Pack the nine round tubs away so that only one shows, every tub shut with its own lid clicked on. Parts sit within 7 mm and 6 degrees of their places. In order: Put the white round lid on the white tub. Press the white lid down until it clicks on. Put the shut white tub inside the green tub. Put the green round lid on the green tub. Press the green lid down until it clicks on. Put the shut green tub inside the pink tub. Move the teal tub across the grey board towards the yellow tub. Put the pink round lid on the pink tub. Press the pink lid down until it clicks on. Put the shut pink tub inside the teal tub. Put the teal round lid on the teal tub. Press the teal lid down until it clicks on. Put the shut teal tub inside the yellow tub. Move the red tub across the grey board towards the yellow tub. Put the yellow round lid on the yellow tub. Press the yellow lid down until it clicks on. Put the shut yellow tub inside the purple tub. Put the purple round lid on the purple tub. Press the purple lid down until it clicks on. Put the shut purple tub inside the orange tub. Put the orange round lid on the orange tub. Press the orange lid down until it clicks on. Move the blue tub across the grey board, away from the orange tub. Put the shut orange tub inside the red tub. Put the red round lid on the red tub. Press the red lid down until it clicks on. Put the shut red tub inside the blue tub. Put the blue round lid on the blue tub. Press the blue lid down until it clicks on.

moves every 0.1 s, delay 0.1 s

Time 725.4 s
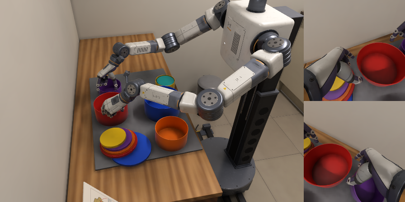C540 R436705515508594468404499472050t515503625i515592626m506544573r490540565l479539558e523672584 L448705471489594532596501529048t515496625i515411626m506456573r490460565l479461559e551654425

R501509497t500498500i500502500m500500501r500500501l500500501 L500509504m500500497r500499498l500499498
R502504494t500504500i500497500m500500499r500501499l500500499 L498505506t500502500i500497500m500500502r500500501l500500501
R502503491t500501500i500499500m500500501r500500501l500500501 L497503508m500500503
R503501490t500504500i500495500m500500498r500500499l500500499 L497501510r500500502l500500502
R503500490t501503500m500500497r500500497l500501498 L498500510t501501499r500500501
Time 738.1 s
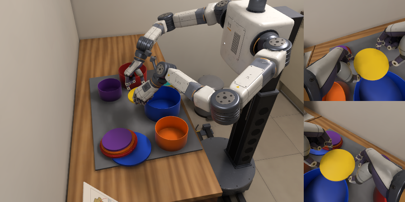C540 R478694512523593471408511463036t512511624i514582626m506544570r490541563l479540557e520649612 L488694486498594534591488540037t511489624i514418625m506456570r490459562l479460556e558642409

R529498544501491498500 L533499555502493500500t504496500i502504500
R529498544501491498500 L532499554502493500500e478511535
R529498544500491499500 L532499554502493499500m500500499r500500499l500500499e477509539
R529498543500491499500 L532498554502493499500
R529499543501491499500 L532499554502493499500
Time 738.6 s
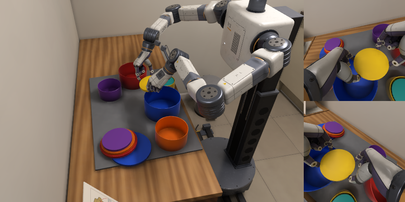C540 R490693534528593476413514452036t512512624i514582626m506544570r490541562l479540557e533643633 L503693510495593535585486551036t511489624i514418625m506456570r490459562l478460556e548647425

R528500542501491498500i502496500m500500499l500500499 L531500554502493500500t504497500
R528503541501491498500 L530503553501493500500
R527508538500492498500 L528508549501493500500i502503500e488513552
R524513533500493499500 L524513543501494499500t504498501r500500501l501500501
R520518525500494499500i502497500 L519517534502496500500m500500501
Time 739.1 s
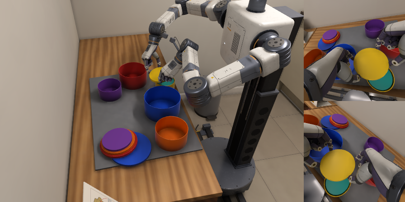C540 R501696554532593481420516443036t511511624i513582625m506544569r490541562l479540556e549636647 L517696532491593535578484560037t511489624i514418625m506456570r490459562l478460556e542654448

R516520518500495499500m500500501l500500501 L514519526502497500500
R512519512500496499500t504502500r500500501 L509519519501498500500t504496500i502504500
R509516508500497499500 L506516515501498500500t504495500i502505501m500500499r500500499l500500499e505515516
R507512504 L503511510e505513510
L501505506m500500498r500499498e504508505
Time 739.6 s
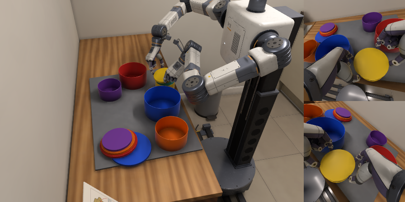C540 R505703562533593483423517439036t511511624i513582625m506544570r490541563l478540557e554635650 L522704540491593536576483563036t511488624i513418625m506456570r490459562l479460556e543661457

Li502505500l500500499
hold
hold
R503507496499499499500 L498504502500501500500t504497500i502504500
R503513496498499498500 L497509501499501499500
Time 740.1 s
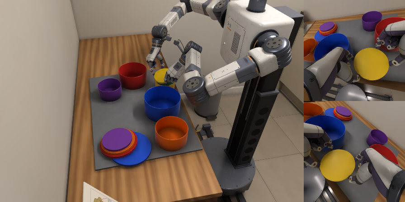C540 R505704562533593483423517439037t511511624i513582625m506544570r490541563l478540557e554635650 L522705540491593536576483563036t511488624i513418625m506456568r490458561l478460555e544662457

R503515495 L497512501i502503500m500500501r500500501
R503512496 L497511501t504498500l501500501e505510502
R504508497 L499508503500500500500e507514503
R505505498499499500500 L500505504t504497500m500500501e507513504
R506503499 L501502505i502504500e505508504
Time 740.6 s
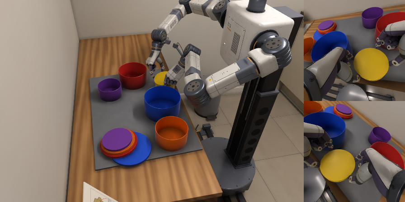C540 R505710561534592482423517439037t511511624i513582625m506544570r490541563l478540557e553637649 L523710540492594534575483563037t511489624i513418625m506456569r490458562l479460556e546667457

R507502499 L501500505500500502500t504496500
R507502500497499502500 L502501505498500504500m500500499
R508503500495499504500 L503503505497501506500e503507511
R508504500494499506500 L502504506495501507500t504497500e505509512
R508505499494499507500 L502504505495500507500t504498500i502503500e506510513
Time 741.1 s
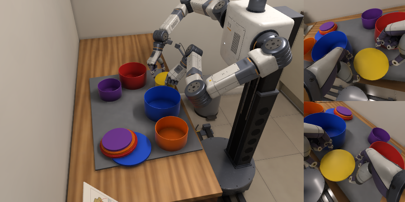C540 R506711563530593478422510438036t511511624i513582625m506544570r490541563l478540557e556635651 L524711541487594530576490564036t511488624i513418625m506456569r490458562l479460556e548669461

R507505499494499507500 L501503505495500508500m500500501e505507513
R506506499494499507500 L501504505495500507500r500501501e505508512
R505505498 L500504504497501505500e506509508
R504505498 L500504502m500500501l500500501e507510503
R500503501t504501501i502498500m500500501r500500501 L503503497t504499501i502502501m500500501r499500501e510513497
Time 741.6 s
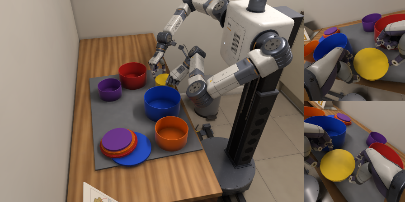C540 R507713563521594472422499438036t512511624i513582625m506544570r490541563l478540557e559634653 L525713542479595524577501564037t511488624i513417625m506456570r491459563l479460556e550673464

R496502506t504499501i502500500m500500503r500500502l500500501 L506501493t504501501i502500501m500500503r499500502l500500502e513515493
R495501508t503498500i501502500m500500504l500500502 L507501491t503503500i502498500m500500504e513515492
R495499508t501498500i500503500r500500502 L506499492t501503500r500500502l500500502e511512494
R497493503500500501500t500498500r500500502 L502495496500500501500i500498500r500500502e507508497
R499488499501500501500l500499501 L499491500501500502500l500501501e505505499
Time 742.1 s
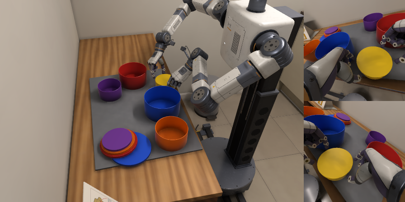C540 R505713566522593472422499437039t515509624i515584625m506543574r490541565l478540559e560633653 L527712539479595525577501564040t515491624i515416625m506457574r490459565l479460559e556679462

R504489493499500500500 L494491506503500503500
R509492488497500498500l501499501 L490494511504500504500
R510498487496500497500 L490498512505500504500
R508502490496500496500 L492502510505500504500e505507504
R504506494 L496506506e509511502
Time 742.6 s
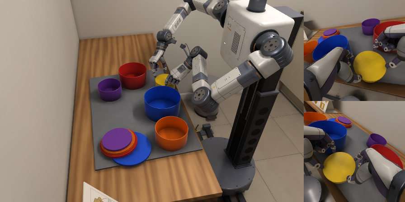C540 R508710561524592468422499437040t515509624i515584625m506543574r490541566l479539560e560633653 L523710543473591530577501564041t515491624i515415626m506457574r490460566l478461559e556680463

R502508498 L498509502e511511501
R501509499 L499510500
R501512500t500501500 L499512500
R500514500499500500500 L499514500t501495500i500504500m500500498r500500498l501500499
R500515501 L498515500t500494500m500500497r500500497l501500498
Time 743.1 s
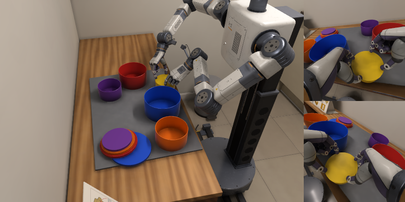C540 R509711560525591468422499437042t517507624i515584625m506543574r490541566l479539560e559634652 L523711544471590532577502564043t515493624i516414625m506456574r490460566l479461559e559683463

Rt498503500 L497515500m500500497l501500497
L497514500m500500497r500500497
R501510500t497504501 L496510500
R501505500t496504501 L496505500m500500497r500499498l500499499
R501500500 L496500500
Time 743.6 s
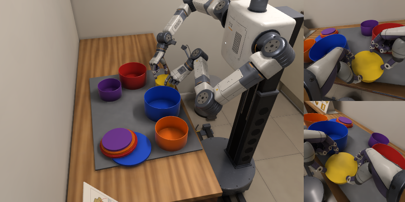C540 R509711561526591467422499437041t517508624i515585625m506543574r490541566l479539560e559634652 L523711544471590532577502563043t516493624i516414625m506456570r490460562l479461556e559683463

R500496501t496504500 L498496500
R496494505501500502500t496503500 L502494495498499498500l500500499
R492494509503500504500 L507494491496499497500t501498500i499498500m500500506r500501505l500501504
R490498512504500505500t501498500 L510498488495500496500
R491502512504500504500t502498500 L510502488496500496500t500503500r500501503
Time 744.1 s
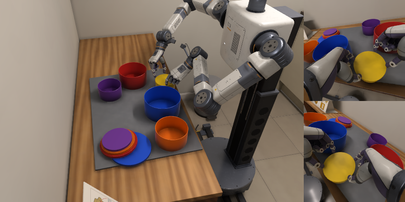C540 R506709563523593470422499437038t513511625i515585625m506543574r490541566l479539560e560633653 L525709541475593528577502564038t515490624i515417626m506457573r490460565l478461558e559683463

R494503508503500502500t502498500 L506503492i500499500r500500501e499499495
Rt501499500
L500500500499500500500
hold
R500500500
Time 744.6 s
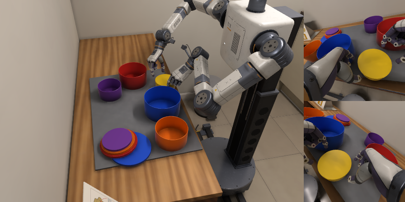C540 R505710566521594473422499437040t515509625i515585625m506543574r490541566l479539560e560632653 L527710539477594525577502564040t515491624i515416626m506456574r490460566l478461559e559683462

R500503500t500502500i500497500 L500503500t500497500i500502500
R500509499500500501500t501506500i501493500m500500497r500500497l500500498 L499508501t500493500i500506500m500500498r500500498l501500498
R501512499t500501500i500498500m500500499r500499500l500500499 L499512502t500497500i500501500m499500500r500499500l501500500
R502512498t500506500i500494500m500500498r500500498l500500499 L499512503t500493500i500506500m500500498r500500499l500500499
R503507497t500499500i500502500m500500502r500500501l500500501 L497508504t500501500i500499500m500500501r500500501l500500501
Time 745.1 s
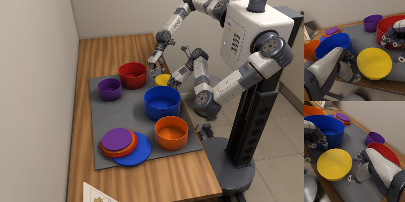C540 R505713565520594473422498437034t515513625i515580625m506543573r490540565l479539559e560634653 L526714539477594525577502564033t515486624i515419626m506456573r490460565l479461559e560684462

R505503493499501499500 L495503507501499500500t500502500
R507501490499502499500i500503500 L492501509501498501500
R508501489499503499500 L492500510501497501500
R508500491 L493499509501498501500
R507499492499501499500t505500500 L495498508t505500501i502500500
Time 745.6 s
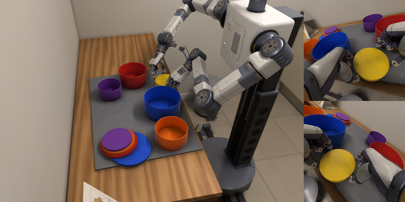C540 R507714563520594472420498440036t509512624i513582625m506544574r490540566l479539559e559635652 L524714542476594525575502566036t509488624i513418625m506456574r490460566l479461559e560684466

R505497494 L495496506t507501501
R505495493t509500501 L496493505t509501501
R504491493t510500501i503498501 L495489505t510501501i503502500
R503487493t511500501i503497501 L494484505t511501501i504503500e492492503
R498483492t513500501i504497501 L489481504t512501501
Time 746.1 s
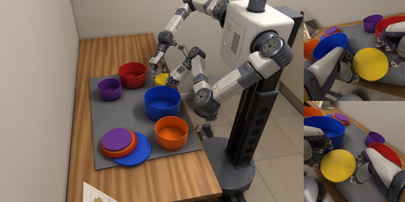C540 R506711563519594471420498440036t508512624i513583625m506544574r490540566l479539559e560633653 L523712542476594524574501567036t508488624i513417625m506456574r490460566l479461559e559683466

R491482491t511501501 L482479503t513501501
R486484490t508505500i503494500m500500498r500500499l500500499e490501496 L477481502t515500501i505503501
R485488490t507507500i502493500m500500497r500500497l501500497e487502494 L476484502t516500500
R491493490m500500497 L481490503t517499500i505503501
R498497491t508505501i503493500m500500497r500500497 Lt508497500i503505500
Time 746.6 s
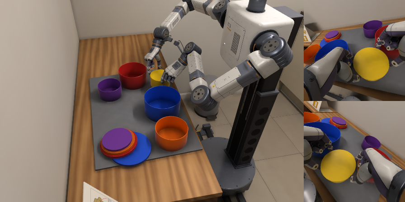C540 R498704561519594471420498440034t506514623i513584625m506544572r490540563l479539557e557633652 L516705541476594524575501567037t512489624i514418625m506456574r490460566l479461559e555679466

Rt509503501i503493500m500500497r500500497l500500498 L494496505t504493500i502507500m500500497r500500497l500500498
Ri503494500m500500497 Lt504494500
Rt509502501m500500497r499501498l500501499 L497497505t505495500i502505500m500500497r500500497l501500497
Ri503495500m500500499 Lt506497500i502504500m500500497r500500497
R505497493t509501500r500501500 L496494505t506498500i502503500r500499498l500499498e495493500
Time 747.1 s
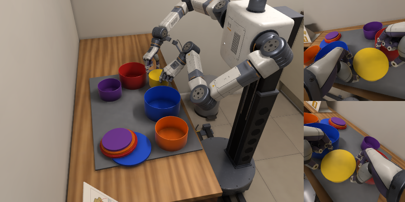C540 R498704561519594471420498441035t506514624i513584625m506544568r490541560l479540555e556633651 L515704541476594524574502567036t509488624i513418625m506456571r490460563l479461557e555679466

R502489493498499499500i503496500m500500501 L493486504t506499501m500500499r500499499l500499499e487484499
R497477492498500499500r500500501l500500501 L488475503502502501500t507500501i503503500m500500501r500499501e478472497
R492467491t508501501m500500501 L482464502502503501500i502503500m500500502r500500502l500500501e472462495
R483462490499501499500m500500502r500500501 L473459500501504501500e469451491
R474463488499502498500t508500501i502497501r500500501l500500501 L463459498501506501500t507498501i502505501e469442488
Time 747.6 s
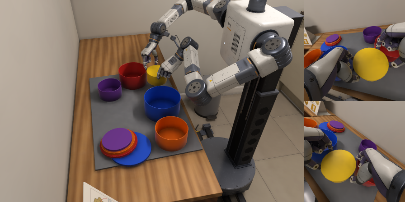C540 R493693561519594470418498442036t507513623i513584625m506544569r490541561l478540556e556632651 L509694540476594525575501566036t508488624i513417625m506456571r490459563l478460556e545666463

R465471487499504498500m500500502r500500502 L453468496501507500500t507497500m500500499r500500499e472438484
R457482485499505499500t508501501 L445480494501507500500i502506500m500500498l501500499e478442483
R453493485499505499500t508504501i503493500 L440489493501507500500t507496500i503508500m500500497r500499498e486456487
R452498484499505499500t508505501i503492500m500500498r500500498l501500499 L439494494502508501500t507495501m500500497r500499498l500499498e494476490
R452500484499505499500m500500497r500500497l501500498 L440496494502508501500t507496501i502506500r499499498e497487496
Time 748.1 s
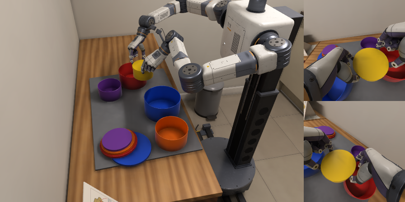C540 R472685557517593468413499451035t507514624i513584625m506544571r490541563l478540556e543636643 L485685535480594527581501558036t507488623i513418625m506456568r490459561l479460555e537644456

R451500484499505499500m500500497 L440497494501508501500t508498501i503505500e498491501
R451500484499505499500i503493500m500500497r500501498l500501498 L440497494501508501500i503504500m500500501e497490506
R451500484499505499500t508503500i503494500 L440498495501509501500t508499500i503503500m500500502r500501501l501501501
R452502484499505500500t508502500i503495500m500500499 L441500495502508501500i502502500m500500503r500501502l501501502
R454505484499505500500i503496500m500500501l500499501 L444502496502508501500t508499501
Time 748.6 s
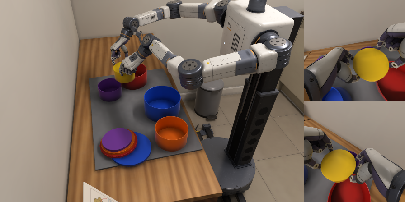C540 R447685553514593466408500460035t508514624i513584625m506544566r490542560l479541554e528640629 L458686529484594529587500549036t507488623i513418625m506456569r490459561l479460555e536640458

R459510485499504500500t507501501m500500502r500499501 L451507497501507501500m500500502r500500502
R466513486499503500500t507500501i503496501m500500503r500499502l500499502 L460511499501506501500t508499501l500500501
R475514488499502500500i503497501m500500503r500499503 L470513502501505501500i502503501
R484513489l501500502 L479511504t508496500i503505500
R492510491499500500500t507503500i503494500 L488507506m500500498r500500499l500500499
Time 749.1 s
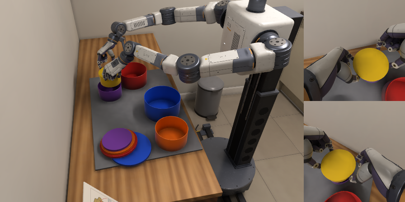C540 R431691550512593465406500466035t509513624i513584625m506544570r490541562l478540556e520643615 L440691525487594531591499542036t508488624i513418625m506456571r490459563l478460557e536641470

Rt507505500i503492500m500500499r500501499l501500499 Li503506500r500500498l501500498
Rm500500497r500501498 Lt507497501i502504500m500500498
Rt507504500r500500497l500500498 Lt507498501i502503500
Rt507502500i503495500r499500498l500501498 Lt507499501i502502500m500500501l500500501
R503500492t506501500i502496500r499500499l500501500 L501499508t508499501r500500501
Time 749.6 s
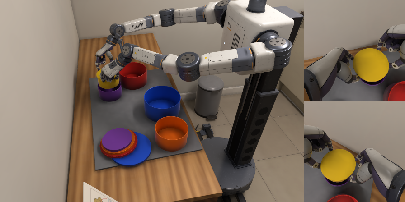C540 R430692550512593465406500467035t509514624i513583625m506544568r490541560l479540554e519644614 L439692525486594531591500543036t507489624i513418625m506456569r490459561l479460555e536641471

R502504492500499499500t506500501i502497501m500500501r500500501l500500501 L500503508m500500502r500500502l500500502
R502509492m500500502r500500502l500499502 L500508508502502500500m500500502
R502516492t507500501m500500503r500500503 L500515508
R502521492t507503501i503495500 L500520508t507497501i502504501
R503524492t507505500i503493499m500500499r500500499l501500500 L500523508501501501500m500500499r500500499l500500499
